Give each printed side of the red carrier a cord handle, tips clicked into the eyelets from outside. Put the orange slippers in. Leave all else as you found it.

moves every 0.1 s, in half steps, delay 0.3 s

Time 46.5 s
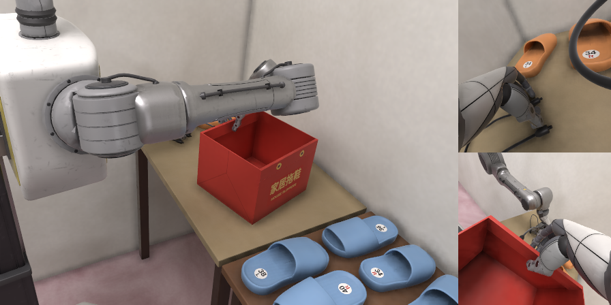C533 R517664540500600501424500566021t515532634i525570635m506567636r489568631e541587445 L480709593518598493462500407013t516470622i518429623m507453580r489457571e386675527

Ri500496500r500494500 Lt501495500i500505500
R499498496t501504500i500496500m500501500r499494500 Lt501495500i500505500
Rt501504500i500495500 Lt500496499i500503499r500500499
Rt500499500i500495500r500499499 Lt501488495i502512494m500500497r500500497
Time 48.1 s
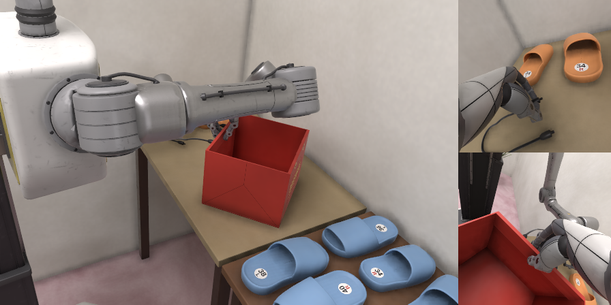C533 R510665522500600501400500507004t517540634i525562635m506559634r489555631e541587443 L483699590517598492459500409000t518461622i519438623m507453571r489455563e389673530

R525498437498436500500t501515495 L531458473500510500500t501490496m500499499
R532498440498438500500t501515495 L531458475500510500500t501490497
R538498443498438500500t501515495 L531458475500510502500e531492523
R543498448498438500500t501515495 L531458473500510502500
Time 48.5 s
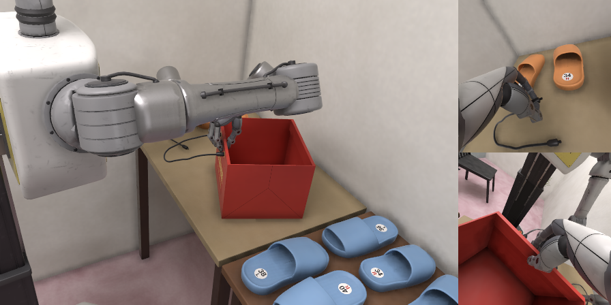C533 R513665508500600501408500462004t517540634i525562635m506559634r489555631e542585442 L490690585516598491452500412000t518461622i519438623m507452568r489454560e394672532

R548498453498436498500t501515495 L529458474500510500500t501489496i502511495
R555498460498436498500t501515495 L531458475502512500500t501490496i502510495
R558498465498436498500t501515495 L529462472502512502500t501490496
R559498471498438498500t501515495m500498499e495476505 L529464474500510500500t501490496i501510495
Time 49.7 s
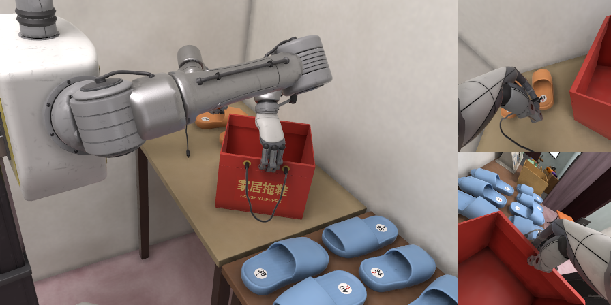C533 R547665488499600500522500402005t517540634i525562635m506559634r489554631e542572441 L509668569512599489434499425000t518461622i520438623m507451568r489454560e413665540

R551496533502438498500t500515495 L525498470
R540498529500450498500t500515495 L525498474
R527498523500464498500t500515495 L522498475
R514496512502480498500t500515495 L520498479
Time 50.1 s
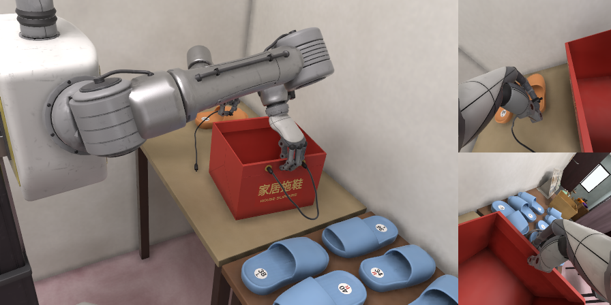C533 R560665493499600500563500422004t517540634i525562635m506559634r489554631e542568441 L517666562512599489434499425000t518461622i520438623m507451568r489454560e421664537

R504498503502492498500t500515495 L515498482
Rt500515495
Rt500515495 L501496494
Rt500515495
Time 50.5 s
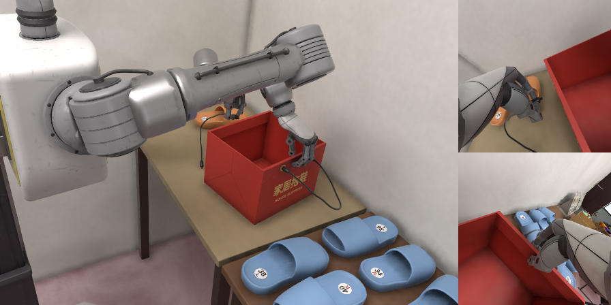C533 R566665498499600499581500442005t517540634i525562635m506559634r489555631e542567441 L522666558512599489434499425000t518461622i520438623m507451568r489454560e425664535

Rt500515495 L498498498
Rt500515495
Rt500515495
R498498500t500515495
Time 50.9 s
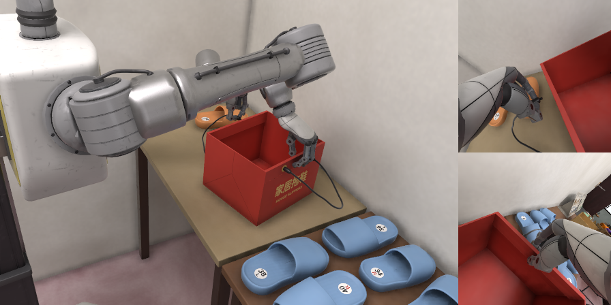C533 R567665498500600500582500443004t517540634i525562635m506559634r489555631e542567440 L523666556512599489434499425000t518461622i520438623m507451568r489454560e426664534

Rt500515495r500498499
Rt500515495
Rt500514495
Rt500514495
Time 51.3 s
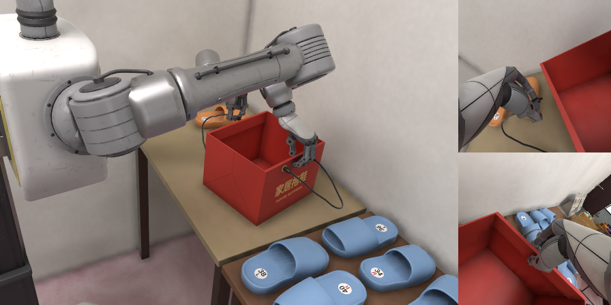C533 R567665498500600500582500442004t517540634i525562635m506559634r489555631e542567440 L523666556512599489434499425000t518461622i520438623m507451568r489454560e426664534

Rt500514495
Rt500515495 L505498497500502500500
Rt500514495 L517498497500508500500
Rt499514495 L525498496502512500500
Rt499514495 L527500496502512498500
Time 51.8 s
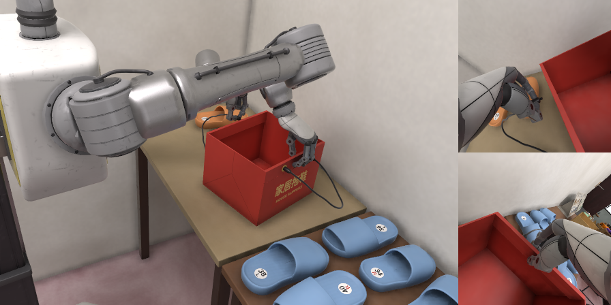C533 R566665498500600500582500443004t517540634i525562635m506559634r489555631e542567441 L523666556512599489434499425000t518461622i520438623m507451568r489454560e426664534

Rt499514495 L521500495500510498500t501490497
Rt499514495 L511498494t501489496i501511494
Rt499514495 L505496495t501490497i501510495
Rt499514495r500497499 L503498494
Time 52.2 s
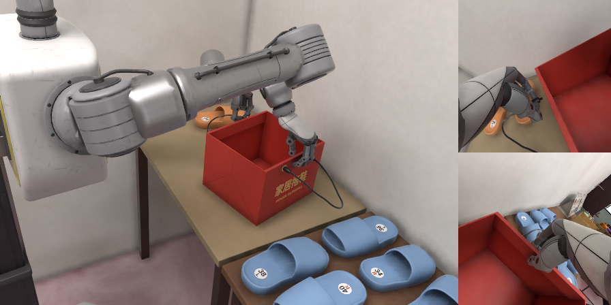C533 R566665498500600500582500443005t517540634i525562635m506559634r489555631e542567441 L528667556511599489429500430000t518461622i520438623m507451568r489454560e429662535

Rt499514495 L503498492
Rt499514495 L503498492t501490496
R496498499t499514495r500498499 L503498492502502500500
R493498503t499514495 L506500491500504500500t501487495i502512494
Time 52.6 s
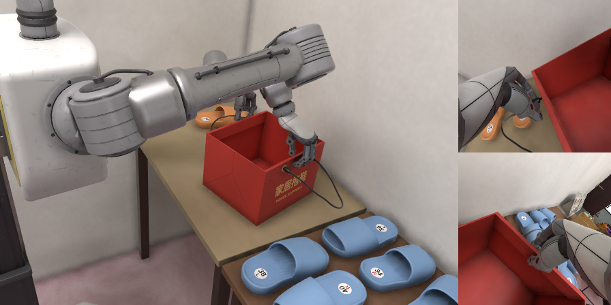C533 R566665498500600500582500443005t517540634i525562635m506559634r489555631e542567441 L530667555511599488427500431000t518461622i519438623m507451568r489454560e430662535

R493498505t499514495 L506500491500506500500t502485494i503514492
R491498507t499513495r500497498 L508498489500506500500t502483493i503516491
R490498509t499512496r500496498 L508498487500504500500t502481492i504518489
R488498510t498512496 L509500485t502479491i504520488
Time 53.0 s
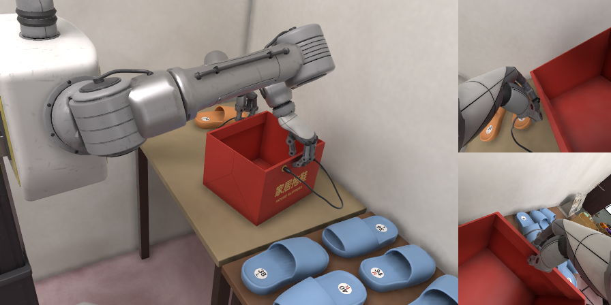C533 R566665498500600499582500442004t517540634i525563636m506560635r489555631e542567441 L531667554511599488427500432000t518461622i519438623m507451568r489454560e431662535

R488498510t498511496i498488496 L509500483t503478490i505521487
Rt498510496i498487495m500495498 L506500487500502500500t503478490
Rt498510497r500494497 Lt502478491
Rt498509497 Lt502478491
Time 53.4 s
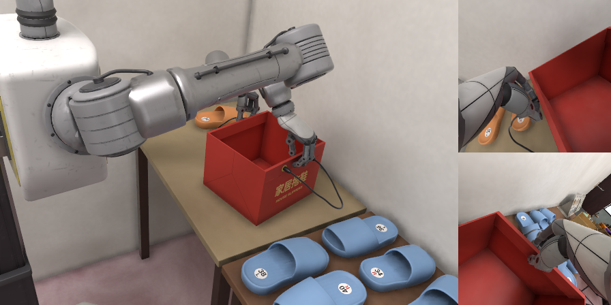C533 R566665498500600499582499442004t517542633i525564636m507561635r489557631e541567441 L532667554511599488425500434000t518460622i519438623m507451568r489454560e431661535

Rt498509497 Lt502478491
Rt497509497m499494498 Lt502478490
Rt497509497 Lt502478490
Rt497509497 Lt502478490
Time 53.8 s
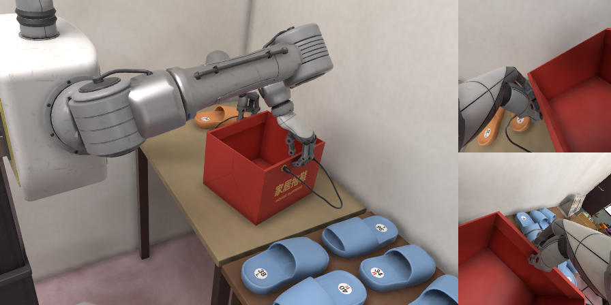C533 R566665499500600499582499442004t517542633i525565636m507561635r489557631e541567442 L532666553511599488425500434000t518460621i519438623m507451568r489454560e431661535

Rt497509497 Lt502479491
Rt497509497 L502502490t501489496i502511494
Rt497509497 L497502495t500499500i500501500e497496508
Rt497509496i498486495 L494502501t500501500i500499500
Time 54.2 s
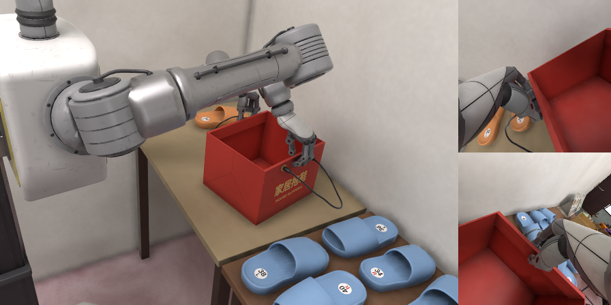C533 R566665499500600499582499442004t517542633i525565636m506561635r489557631e541567442 L532666553511599488425500434000t518460621i519438623m507451568r489454560e431661535

Rt497509497i498485495r500495498 L491502505
Rt497511496m500496498 L489500504t500501500
Rt497512496i499488496 L491496503t500501500i500500499
Rt497513495m500498499 L489484506t499505500i499496500m500500501r500500501
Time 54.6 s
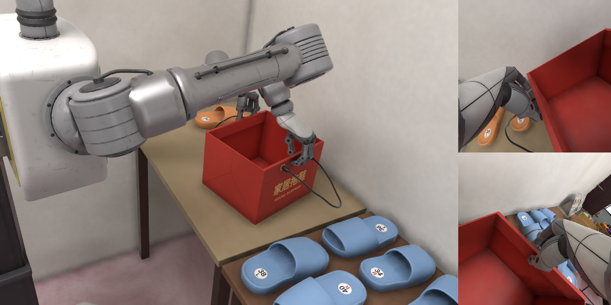C533 R565665499500600499582500443004t517541634i525563635m506560635r489556631e541567442 L532667554511599488424500434002t518462622i519436623m507451568r489454560e430661536

Rt497513495r500498499 L484468514t499510500i499491500m500501506r500502505
Rt497514495i498490496 L462464510498504500500m500502508r500503507
Rt497514495 L426472496496510497500m500501508r500502507
Rt497514495 L405492488495514495500t500501501m500500506r500501506
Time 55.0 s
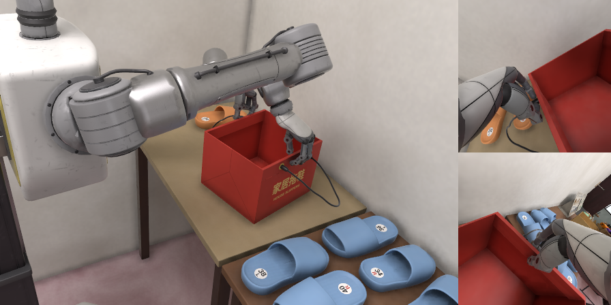C533 R565665500500600500582500442005t517539634i525562635m506559635r489555630e541567442 L529665556511599488424500434007t517465622i518433623m507452568r489454561e429661537

Rt497513495 L406516491493516495500r500500504
Rt497513496 L423540497492516497500m500500502
Rt497513496 L440560506492514499500
Rt497513496 L458558507494512499500m500500501
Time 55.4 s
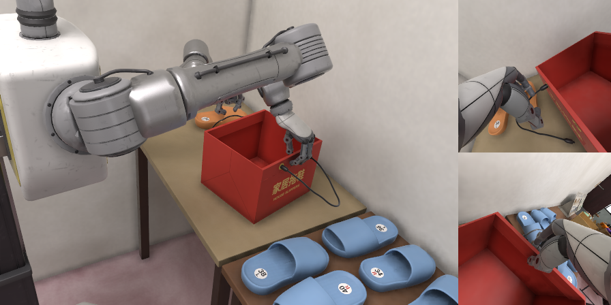C533 R565665500500600500582500442005t517539634i525562635m506559635r489555630e541567442 L516660555512598485421501439016t516472622i518427623m507453578r489457569e419663539

Rt497514495 L475538504
Rt497514495 L488518500498504500500i500500501
Rt497514495
Rt496513495 L498498498500500500500
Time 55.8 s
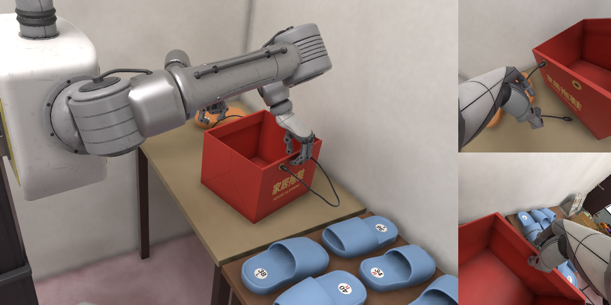C533 R565665500500600500582500442005t517539634i525562635m506559635r489555630e541567442 L503672556512597479414500448016t516472622i518426623m507453580r489457571e402669537

Rt496513495
Rt496513495
Rt496513496 L505522485500510500500
Rt496513496 L512562463500528500500
Rt496513496 L516588450500538500500
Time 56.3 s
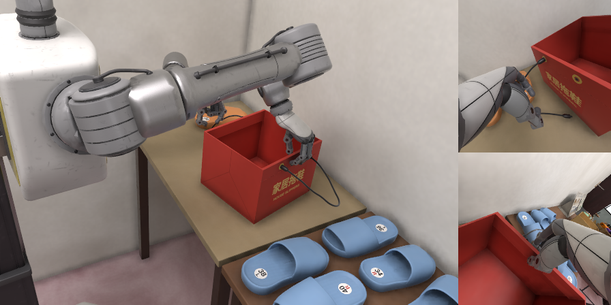C533 R565665500500600500582500442005t517539634i525562635m506559635r489555630e541567442 L502674556512597478414500449016t516472622i518426624m507453580r489457571e400670537

Rt496514495 L517590448500540498500
Rt496514495 L514590454498532498500
Rt496514495 L510590463498516498500
Rt496513495 L507578471t500499500i500501500
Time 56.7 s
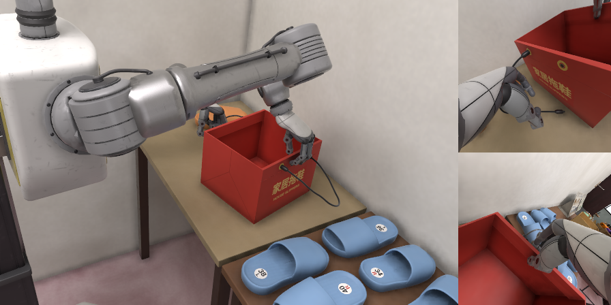C533 R565665500500600500582500442005t517539634i525562635m506559635r489555630e541567442 L504685550508597477406499465016t516471622i518426624m507453580r489457571e397671535

Rt496513496 L504554478t501495499i501506498m500500499
Rt496513496 L500532488t500498500i500502500m500500501
Rt496513496 L499518494t500497499i500503499m499500500
Rt496514495 L499508496t500501500i500500501m500500501
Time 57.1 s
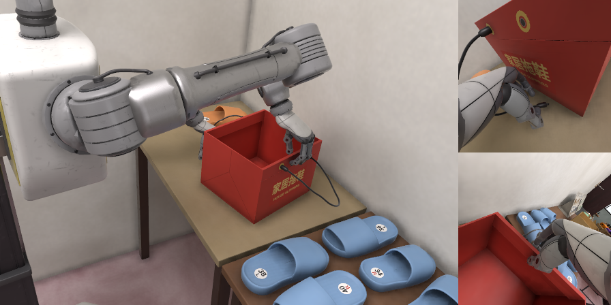C533 R565665500500600500582500442005t517539634i525562635m506559635r489555630e541567442 L506704542505597475402500479015t516471622i518426624m507453580r489457571e396673530

Rt496514495 L501502496
Rt496514495 Lt500501500
Rt496513495
Rt496513495
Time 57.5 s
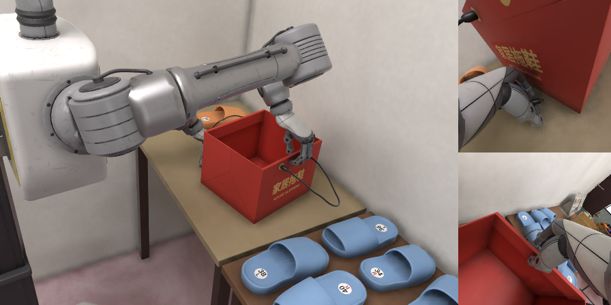C533 R565665500500600500582500442005t517539634i525562635m506559635r489555630e541567442 L507709541506597475402500479010t517468622i518430623m506453580r489457571e395674528

Rt496513495 L498498498t500497501i500504500
Rt496513496 L497496495t500496501i500505500
Rt496514496 Lt501495500i501506500
Rt496514496 Lt501494500i501506500
Rt496514495 Lt501494500i501506500
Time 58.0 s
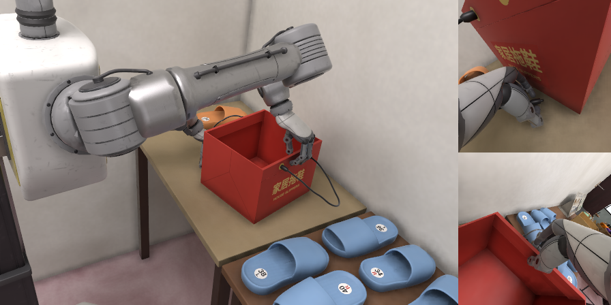C533 R565665500500600500582500442005t517539633i525562635m506559635r489555630e541567442 L507709541506597475402500479010t517468622i518431624m507453580r489457571e395675528

Rt496514495 Lt500499500i500501500
Rt496513495 Lt501491497i502510495m500500498r500500499
Rt496513495 Lt502482492i503518489m500500496r500500497
Rt495513495 Lt503475488i505524484
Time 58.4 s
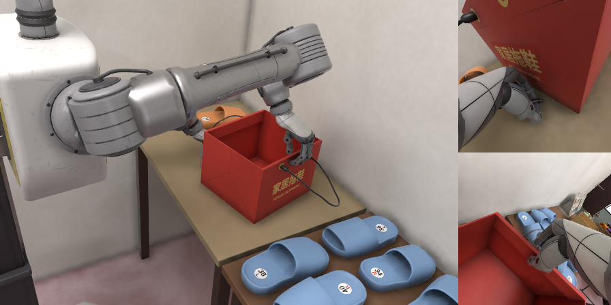C533 R565665500500600500582500442005t517539634i525562635m506559635r489555630e541567442 L506709540506597475402500479001t517463623i519437625m507453580r489457571e395675528

Rt496514495 L498490500t503476489i503523486m500500497r500500497
Rt496514496 L493468505t502476489m500500497r500500497
Rt496514496 L488442510496492499500t502476490m500500497r500500497
Rt496514495 L489418508487470496500t503476490m500500497r500499497
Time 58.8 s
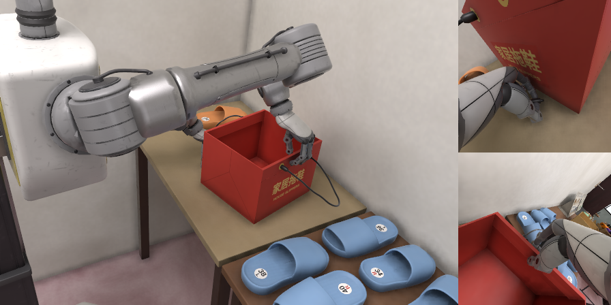C533 R565665500500600500582500442005t517539634i525562635m506559635r489555630e541567442 L507709540506597475402500479000t518461622i521439623m507453577r489457568e395675528

Rt495514495 L491402505477450492500t503476489m500500497r500499497
Rt495513495i498489496 L492394501474440488500t503477489m500500497r500499497
Rt495513495 L492394499476442486500t503477489m500500497
Rt495513495 L495406495482452489500t503477490m500499497r500499498
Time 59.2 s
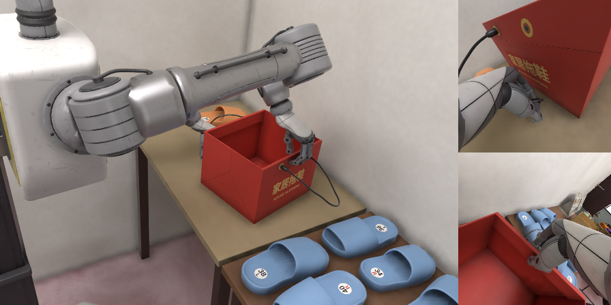C533 R565665500500600500582500442005t517539634i525562635m506559635r489555630e541567442 L505698542510595471405501469000t518461622i519439623m507453573r489456565e394674528

Rt495514495 L499420492487466492500t503477490
Rt495514496 L506438491493482495500t503477490m500499498r500498499
Rt495514495 L508456489t503477490m500499499e526492516
Rt495514495 L505476493t503477490e513492520
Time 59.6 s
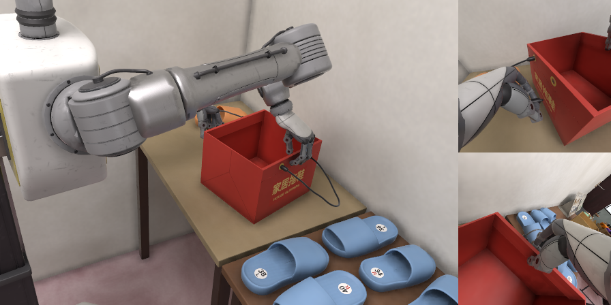C533 R565665500500600500582500442005t517539634i525561635m506559635r489555630e541567442 L504676542532588464425500434000t518461622i519439623m507453569r489455561e398678518

Rt495514495 Lt503477490e504496511
Rt495514495 Lt503477490
Rt495514495 Lt503477490
Rt495514495 L501498496t503477490
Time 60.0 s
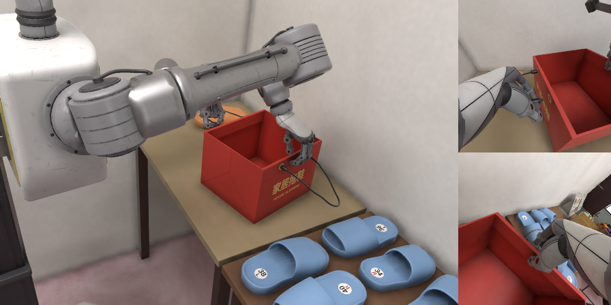C533 R565665500500600500582500442005t517539634i524561635m506559635r489555630e541567442 L506666541537586464431500428000t518461622i519439623m507451568r489453560e403678518

Rt495514495 L506500489500498498500t503477490
Rt495514495 L509500483500496498500t503477490
Rt495514495 L509500485500496498500t503477490e504500499
Rt495514495 L506498491t503477490e497494516
Rt495514495 L503498494t503477490e494492521
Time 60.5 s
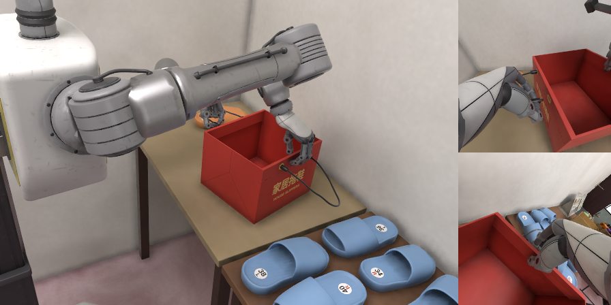C533 R565665500500600500582500442005t517539634i524561635m506559635r489555630e541567442 L506666540538585464431500428000t518461622i519439623m507451568r489453560e403678518

Rt495514495 L503498494t503477490e497494518
Rt495514495 L503498492t503477490e502496511
R496498499t495514495 L506498491t503477490
R496498501t495513496 L506498491500498500500t503477490
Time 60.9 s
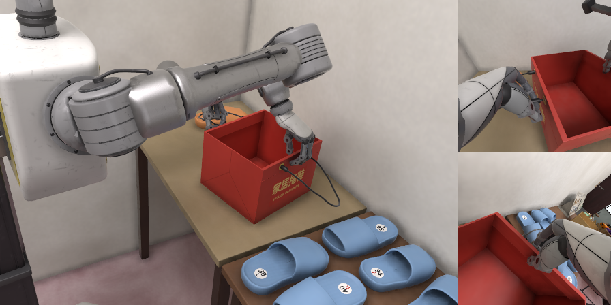C533 R565665500500600500582500443005t517539634i524561635m506559635r489555630e541567442 L508667538539585465432501427000t518461622i519439623m507451568r489453560e402677519

R493498503t495513496i499489496m500497499 L506498489t503477490
R491498505t495512496 L506500487498498500500t503477490
R489498506t495512496m500496498 L508500487t503477490
R487498508t495511496i498487495 L510500487t503477490
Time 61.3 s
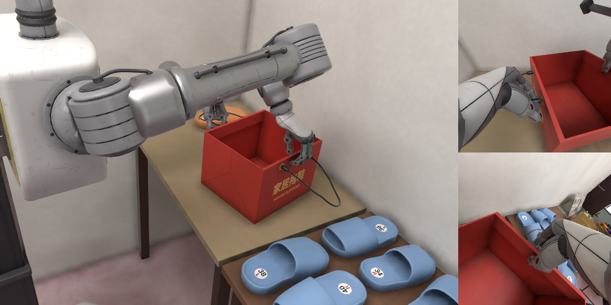C533 R565665500500600500582500442004t517540634i525562636m506559635r489555631e541567442 L509667537539585465433501426000t518461622i519439623m507451568r489453560e403677520

R485498508t495510496i498487495m500494497 L510498487t503477490
R487500508t495509496i497486494 Lt502477491
Rt495509496i498487495 Lt502477491
Rt495509497i498486495 Lt502477490
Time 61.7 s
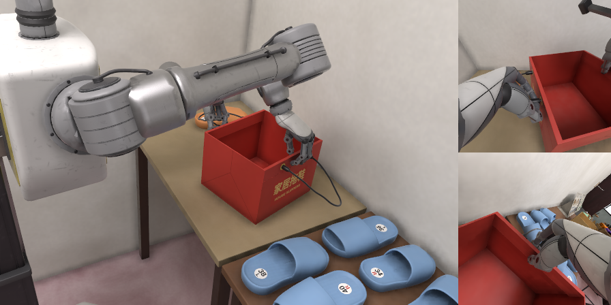C533 R565665500500600499582499442004t517542633i526564636m506561635r489557631e540567443 L510667536540585465433500425000t518461621i519439623m507451568r489453560e404677519

Rt495509497i498485495 Lt503477490
Rt495509497i497486495 L506500491t503477490
Rt497506498i498491497m499495498r500496498 L503500492t501484495i503515492
Rt499501499i500498499m500499499r500499500 L501500496t500496499i501504498
R489496504t500499500i501500500m501500500r500501500 L496498501t500501500i500500501
R489492502i501500500m501500500 L493498505502500500500i500499500
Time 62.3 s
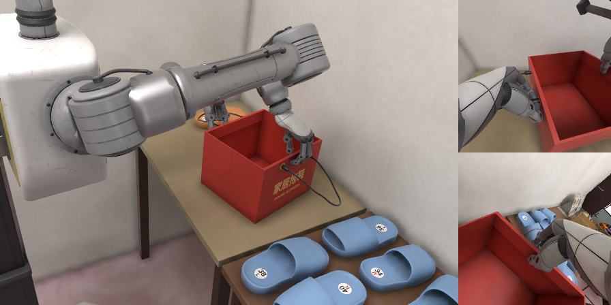C533 R565665501500600499582499442004t517542633i526565636m507561635r489558631e540568443 L510667536540585465434500425000t518461621i519439623m507451568r489453560e404677519

R494484501i500499500m500499500 L491498507t500500499
R496468499t500499500i499500500m499500500 L491496505i500499499
R499452494t500497499i499503499m499503499r500503500 L491488505t500503499i500497499
R499442480t499492500i499506499m500508499r500509500 L486472510t499508500i499491499m500501505r500502504
